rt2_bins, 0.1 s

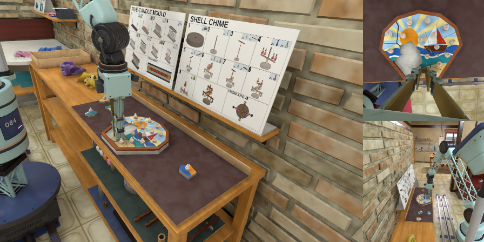R 710 -163 62, 0 1 -100, 55 -83 -1, 15. Base. Camera 975 -872 522, -4 88 -48, 99 8 7

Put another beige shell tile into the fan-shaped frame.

0 128 127 127 128 128 128 255 128 128 128
